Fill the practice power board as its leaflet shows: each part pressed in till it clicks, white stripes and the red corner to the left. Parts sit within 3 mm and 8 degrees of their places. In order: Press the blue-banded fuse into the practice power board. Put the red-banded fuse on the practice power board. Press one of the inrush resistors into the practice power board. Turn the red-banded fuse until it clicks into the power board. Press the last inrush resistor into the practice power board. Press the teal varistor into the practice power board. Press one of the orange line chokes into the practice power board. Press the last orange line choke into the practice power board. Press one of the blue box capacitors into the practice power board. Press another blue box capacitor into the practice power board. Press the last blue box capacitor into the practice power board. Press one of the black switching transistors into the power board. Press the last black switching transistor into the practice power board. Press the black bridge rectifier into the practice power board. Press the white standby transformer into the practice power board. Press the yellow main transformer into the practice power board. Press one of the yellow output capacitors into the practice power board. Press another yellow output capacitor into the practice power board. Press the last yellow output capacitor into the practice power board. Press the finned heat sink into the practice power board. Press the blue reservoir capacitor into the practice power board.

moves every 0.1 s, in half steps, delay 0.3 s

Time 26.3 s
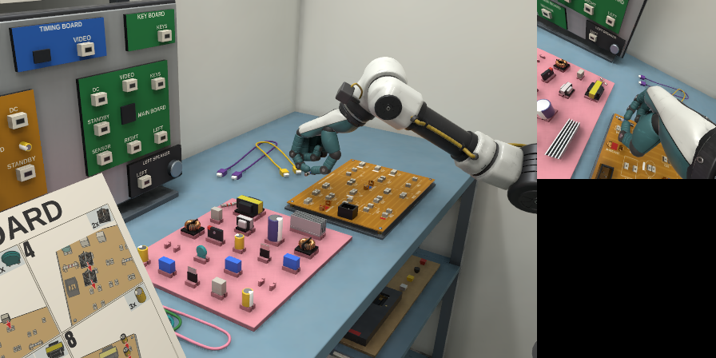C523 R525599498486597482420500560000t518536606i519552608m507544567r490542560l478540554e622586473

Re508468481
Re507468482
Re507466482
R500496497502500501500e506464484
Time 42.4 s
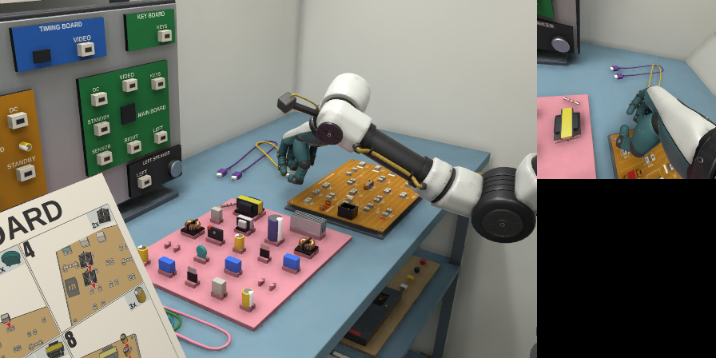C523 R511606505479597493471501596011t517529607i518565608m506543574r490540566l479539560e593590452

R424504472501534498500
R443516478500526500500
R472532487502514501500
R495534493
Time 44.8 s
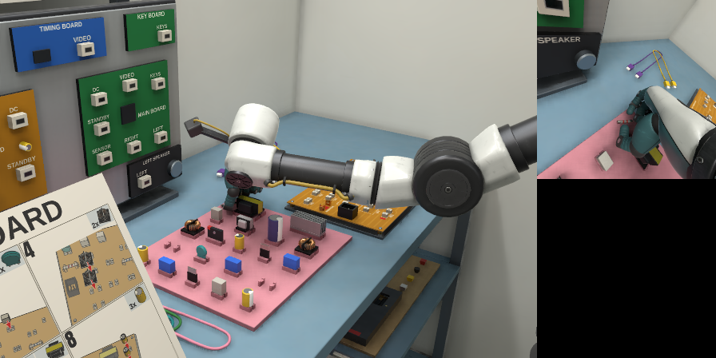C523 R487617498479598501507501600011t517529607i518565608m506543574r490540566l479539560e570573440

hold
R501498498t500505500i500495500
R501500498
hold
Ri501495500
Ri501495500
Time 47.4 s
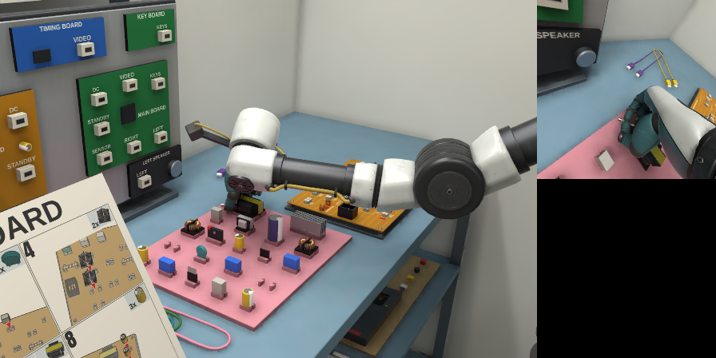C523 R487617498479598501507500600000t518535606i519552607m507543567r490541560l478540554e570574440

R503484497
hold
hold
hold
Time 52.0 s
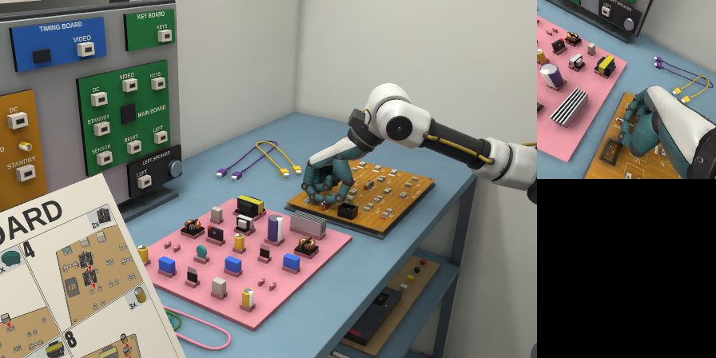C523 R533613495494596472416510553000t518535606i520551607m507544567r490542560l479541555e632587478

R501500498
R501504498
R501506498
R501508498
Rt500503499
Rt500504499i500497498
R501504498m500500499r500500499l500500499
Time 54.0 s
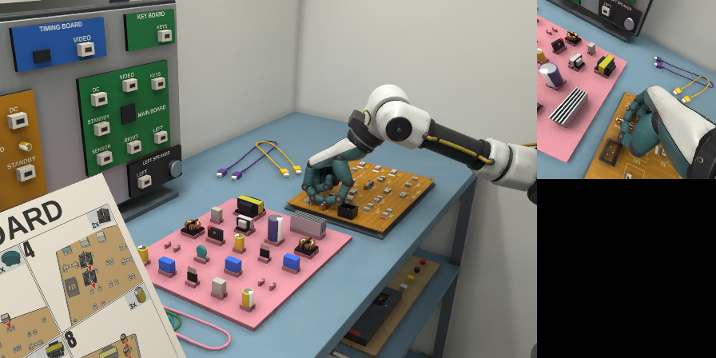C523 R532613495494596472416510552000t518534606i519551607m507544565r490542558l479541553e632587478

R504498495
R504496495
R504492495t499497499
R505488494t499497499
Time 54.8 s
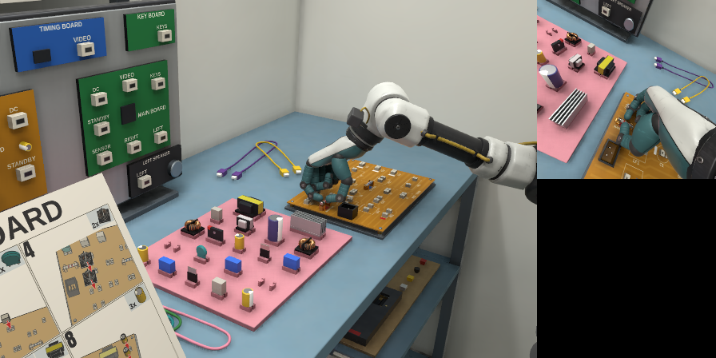C523 R533612495495596472416511552002t518531606i519553607m507544565r490542558l479541553e632587479

Rm500500506l501498503
R501496498t500504501m500500506r500497504l501498503
Rt500504500i501496501m499500505r500499506l500500505
R507498495t500504500
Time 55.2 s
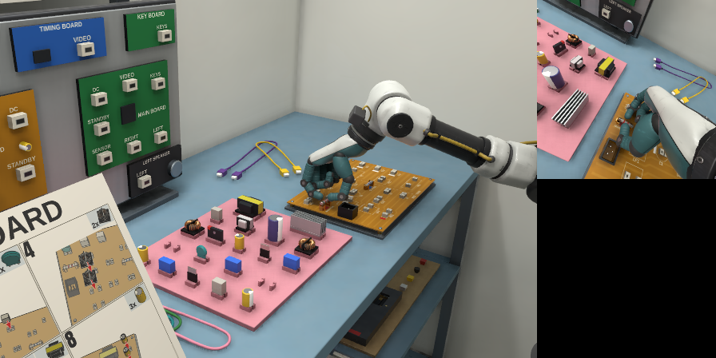C523 R532612495494596472416510553002t518533606i519557607m507544568r490542559l478539554e632587478

R511500493t500504500i501495500l500501503
R508502494t500499499i500499499m500500501
R505506497t500501498i500496497m500500499l501500500
R504512495t500501498m500500498r500500498l501500498
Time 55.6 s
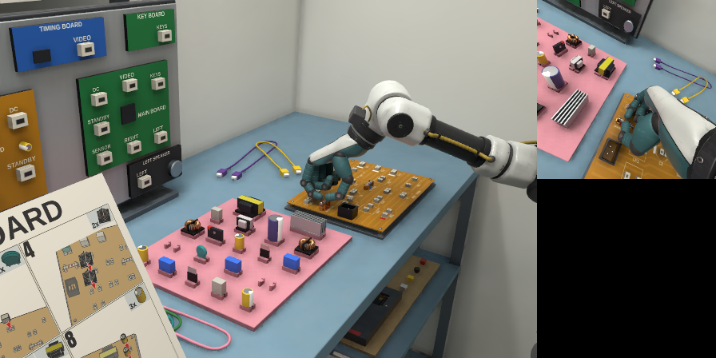C523 R533612495494596472416510553000t518537607i519554608m506543574r490540565l478539559e633586479

R504516495m500500497r500500497
R504514495t500503499i501495498m500500497l500500498
R505514497m500500497r500500497l500500498
Rt500504498i501494497m500500497
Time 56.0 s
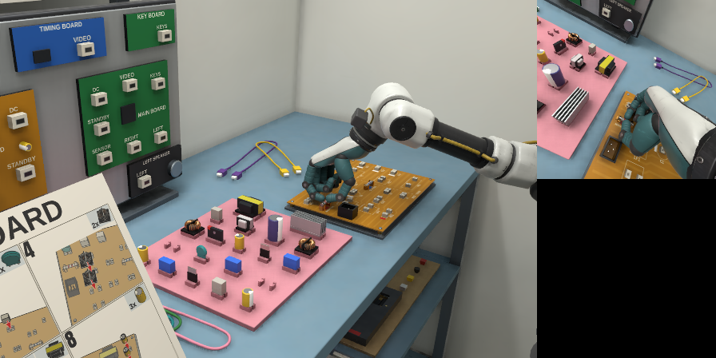C523 R533613495494596472415510553000t518537605i519555608m506543572r490541564l479539558e633587478

Ri501493497r500501498l500501498
R504506495
R505498494t500506498i502492496m500501498r500501498l500501498
R505490494
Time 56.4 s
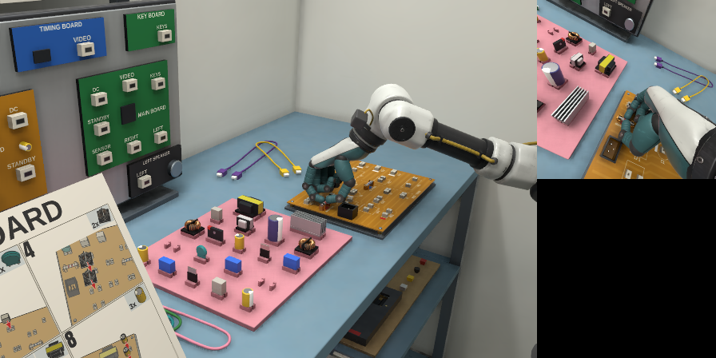C523 R533613495494596472415510552000t518538605i519555608m506544569r490540562l479539556e633587478

R504484495t500507497i502491494m500501498r500501498l500501498
hold
Rt501509495i501489493m500500498r500501498
Rt501510495i500488493l500500499
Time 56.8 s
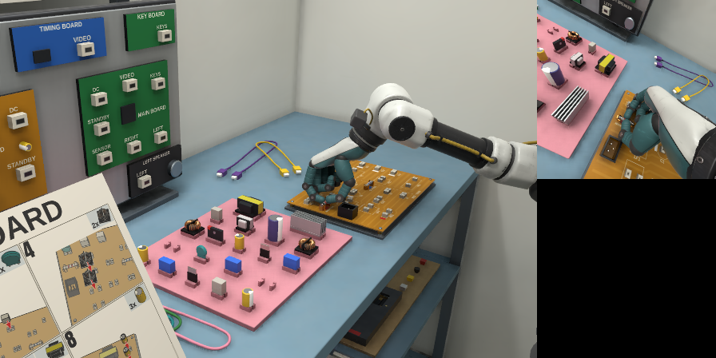C523 R534612495495596472416511553000t518538606i521554609m506545567r490542559l478540554e633586479

Rm500500498r500501498
Rt502510495i502491495m500500498l500501498
R501490498i502491494
R501476498t501508496i501493496
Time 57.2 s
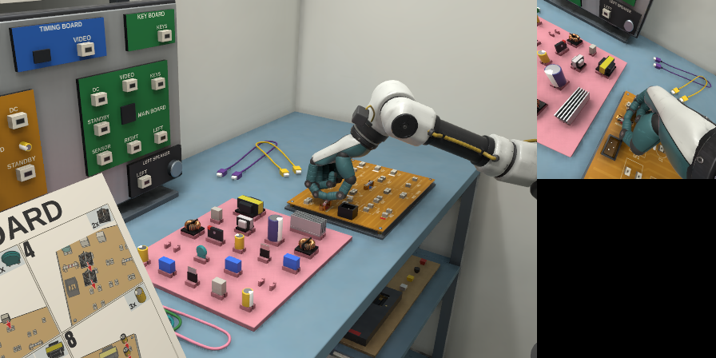C523 R534611495494596472416510553000t517540605i520550606m506545565r490542558l478541553e634586479

R500464497t501507496m500500501l501500501
R500462497t501508496i501493496r500499501l501499501
R503472497t502509496i500493496
R501484498t502509495i500492495
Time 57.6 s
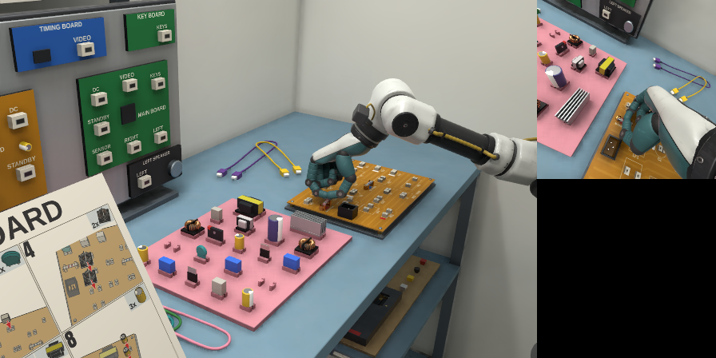C523 R534609495494596472416510553000t517540606i521550607m506545563r490543557l478542551e633584481

Rt502510495r499500499
Rt502511494i502491494m500500499
Ri502490493l500501499
Ri502491494r500501499
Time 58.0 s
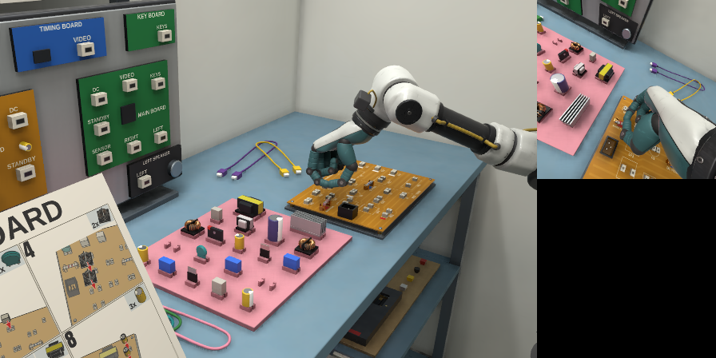C523 R534605495494596472416510553000t517540606i519550607m506545564r490542558l479541552e633583483

Rt502508499i500496502
Rt502492513i497515516m500500502r500500501
Rt499469519i494541519m500499505r500498504l500499501
Rt498455515i495546513m500499509r500499504l501498505
Rt497460506i499541500m500500506r500499505l501498507
Rt499476499m500500506l501498506
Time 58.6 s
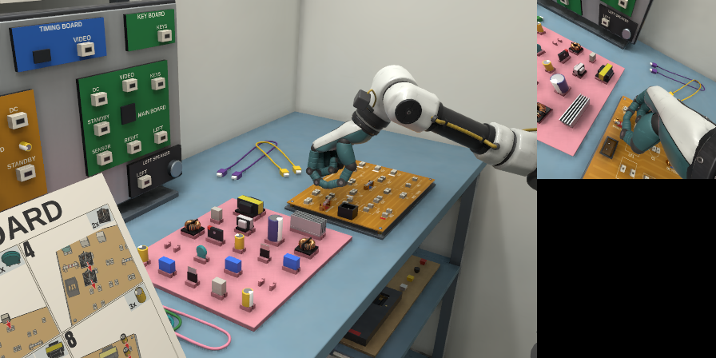C523 R534605495494596472416510553000t518538613i517556618m506544564r490543557l478542551e633583483

Rt500488498l500499504
Rt500493498r500500502l500500502
Rt500496499i500501500r500500502l500500501
Rr500500502
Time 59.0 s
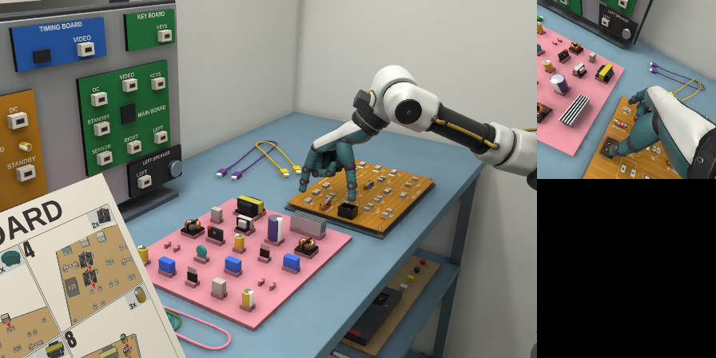C523 R534605495494596472416510553066t515493624i515604624m506544573r490541562l479539558e633583483

hold
R494488495t500513501i500481502r500499502
R478474492504500498500t500512501
R452468485508500499500t500513501i500484501
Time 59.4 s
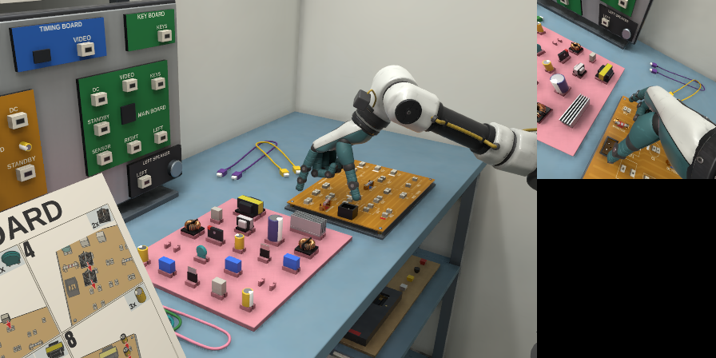C523 R534605495494596472416510553072t515488623i515606623m506544574r490541565l478539559e633583483

R426472476514500499500t500511500i500488500
R408480469515500497500t500512500i500488500
R396486464517500496500t500512500i500488500
R394490465518500497500t500511500i500488500
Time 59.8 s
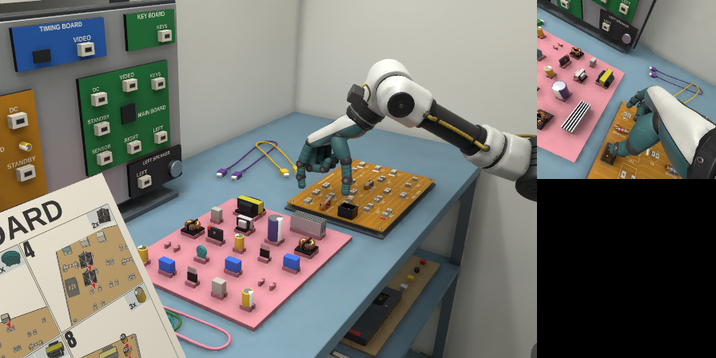C523 R527601493494597475416509553049t515501624i515587625m506544574r490540566l478539559e618589473

R389496464521500497500t500510500i500495500
R394502468521502497500t500509500i500495500
R395508466520500498500t500505500i500499500
R410516470517500499500t500502499i500492499m500500499r500500499
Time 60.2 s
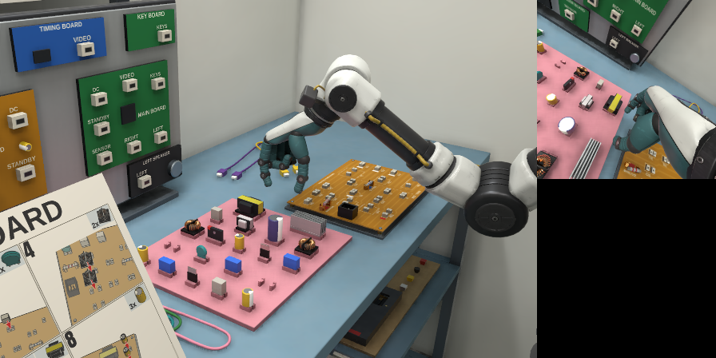C523 R506599487497599486416505554028t515515625i515572626m506544574r490540566l478539559e590588452

R433526477514500499500t500501500i500497500m500500501r500500499
R459528486t500504499i500495499m499500500
R484518494504500501500t501513498i502490498m500500498r500500498l501500498
Rt500501500i500499500m500501500r500500501l501500500
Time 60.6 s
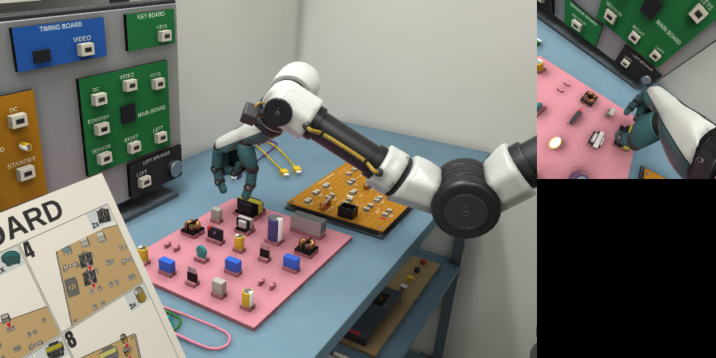C523 R486601482499600497416501554019t515522624i515568625m506543574r490540566l478539559e575580440

R501496498t500505499i500496499m500500499r500500499l500500499
Rt499496501i498507501m500500502r500500501l500500501
Ri499505501r500500501l500500501
R501500498m500500501
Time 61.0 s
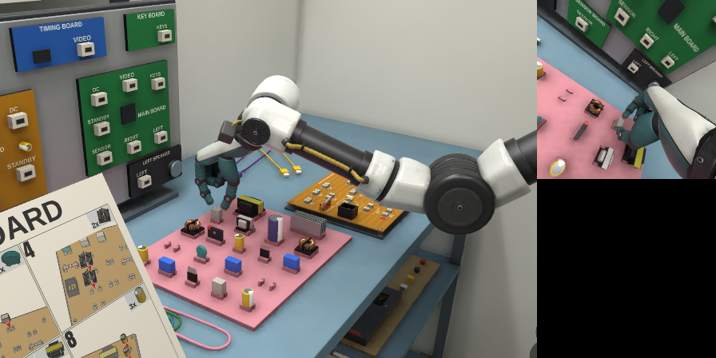C523 R483605481499600500416500554010t515528623i516562624m506544573r490540565l479539559e575579438

R503504500502502501500
R504514501
R504522498
R501520498
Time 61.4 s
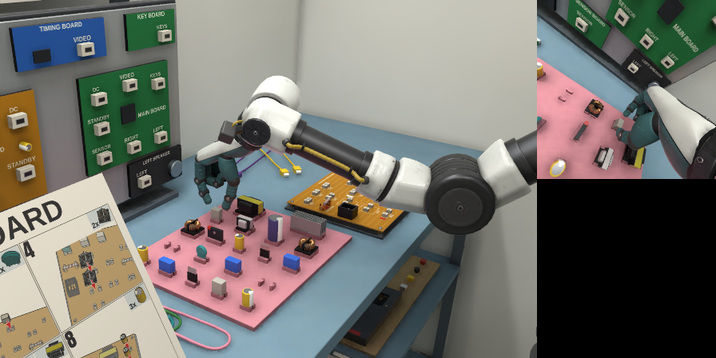C523 R483606481499600500416499554014t515526624i515567626m506544574r490540566l479539560e575579438

R501510498
R501500498
hold
hold
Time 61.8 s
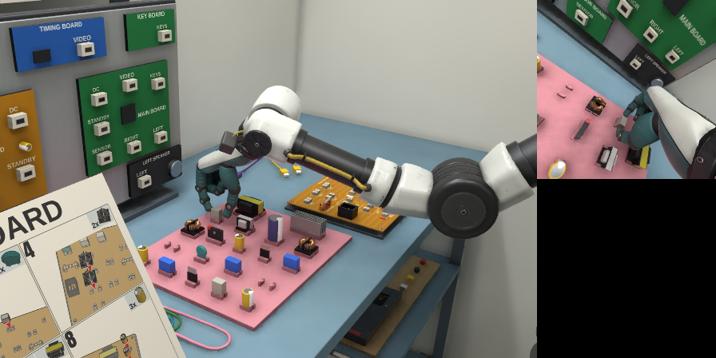C523 R483610481499600501416499555015t515526624i515567626m506544574r490540566l479539560e576581438

hold
Rt500503500i500496500
Rt500505500i500495500
Ri500494500
Rt500504500i500494500
Rt500503500i501494500
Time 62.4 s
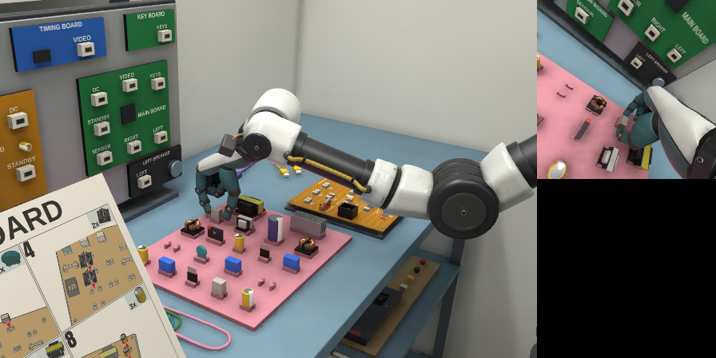C523 R483610481499600501416499555013t515527624i515566626m506544574r490540566l479539560e576581438

Rt500503500i500498500
Rt501503499i501495498r500500499
Rt501508498i502491497m500500497r500500497l500500498
Rt501512496i502486495l501500497
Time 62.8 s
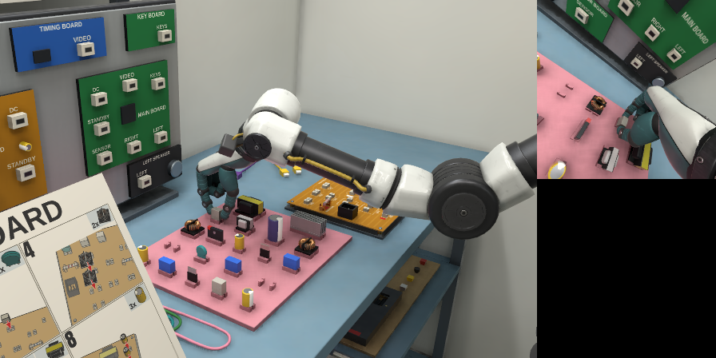C523 R483610481499600501416499555007t515530625i515561626m506544574r490540566l479539560e576581438

Rt501513496i502488496m500500497r500500497
Rt501513496i502488496m500500497r500500497l501501497
R503492497m500500497r500500497
R503488497i502487496m500500497r500500497l500500498
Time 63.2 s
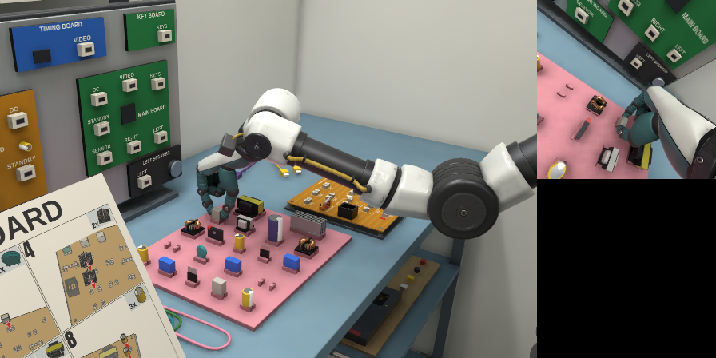C523 R483610481499600501416499555005t515531624i516559625m506544572r490540564l479539557e576581438

R501474498m500500497r500500497l500500498
R501460498500498500500
R513456506500488500500m500500497r500501497l500501498
R530462515500474500500
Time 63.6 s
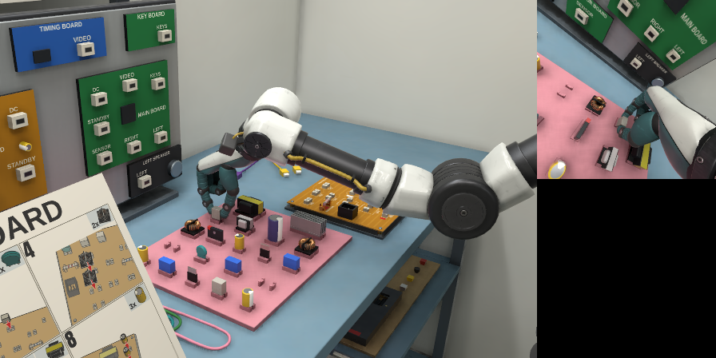C523 R483609481499600501416499555005t515532624i516559626m506544569r490540560l479540555e576580438

R542474522501464498500m500500497l500501498
R543480523500462500500
R542488522498462499500t502512496m500501498r500501499l500501499
R542490522498462499500
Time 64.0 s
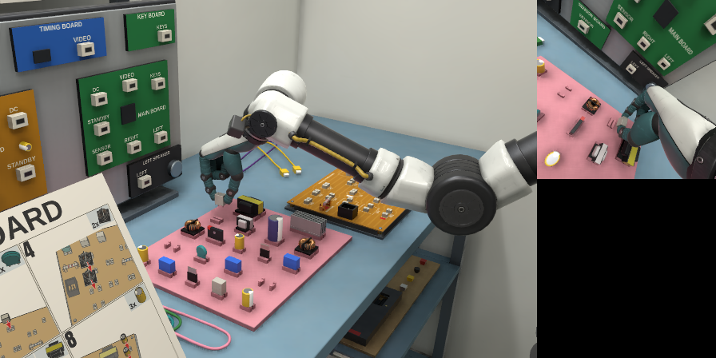C523 R486601483499600501410498545005t515532624i516559626m506544565r490541557l479540552e578581444

R542492522500460500500
R543494523500462500500m500500499r499502499
R543494523500462500500
R543494523497462500500
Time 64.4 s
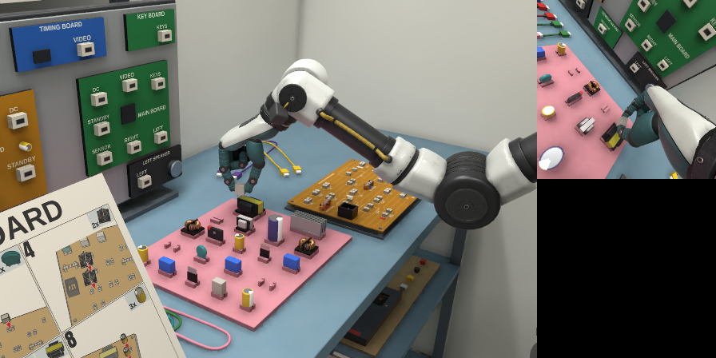C523 R495600488499600501402499519006t515531624i516559626m506545563r490542556l478541551e586583454

R542494522499460502500
R540496521500462500500
R539496522500462500500
R540496524498462499500
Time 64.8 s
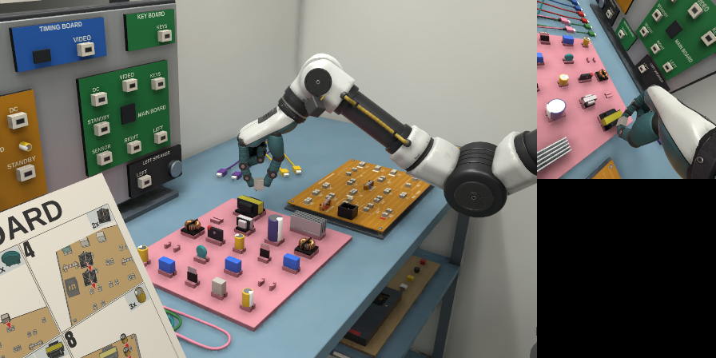C523 R503599494499600500400499492006t515531624i516559626m506545563r490543556l478542551e594582466

R543496523498462499500
R543498523499462502500
R543498523499462502500
R543500523500462500500
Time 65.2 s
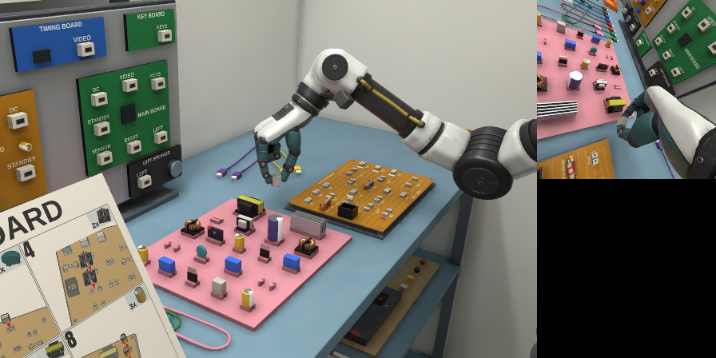C523 R511599498499600500406499465005t515531624i516559626m506545563r490543556l478542551e600578476

R542500522500462500500
R543502523500462500500
R543504523500462500500
R542506522500462500500
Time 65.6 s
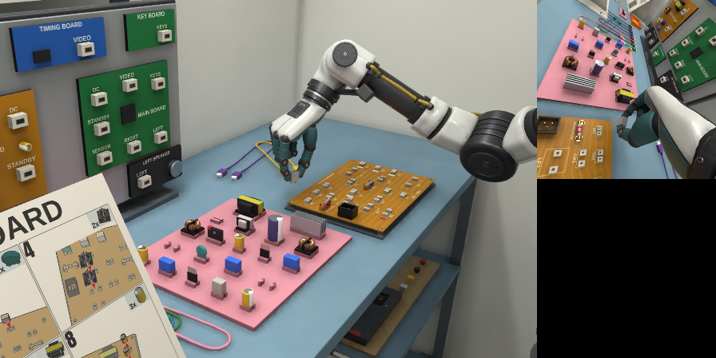C523 R519600504499600500419499441005t515531624i516559626m506545563r490543556l478542551e604574482

R535514517498466499500
R527522512500474497500t503513497
R516518506501486498500
R507508501
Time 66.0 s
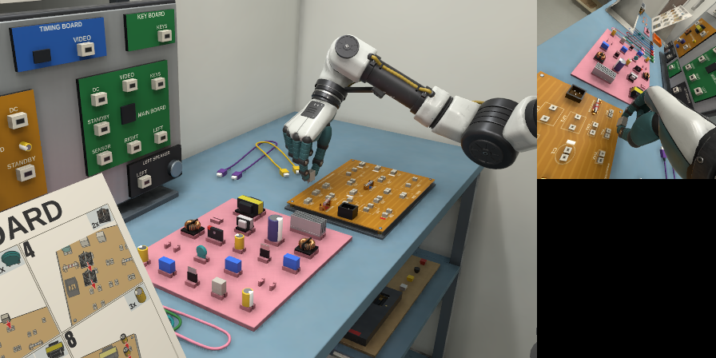C523 R528602509498600499438498422005t515531624i516559626m506545563r490543556l478542551e604570485

R503498497500500500500
hold
hold
hold
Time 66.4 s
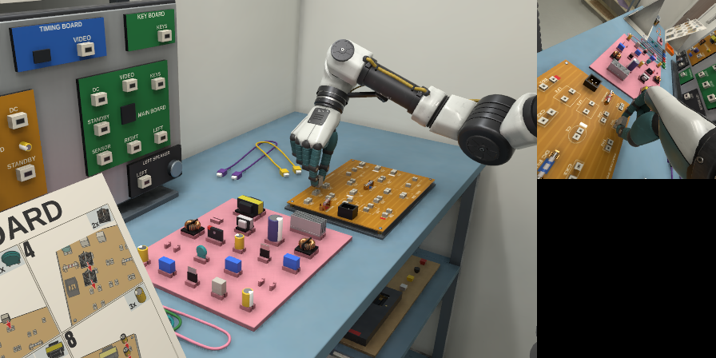C523 R530605510499600499445499417005t517532624i516559626m506545563r490543556l478542551e603569485

R500498500499496504500
R498500499498492506500
R500500500498494506500
R500500497
R501500498
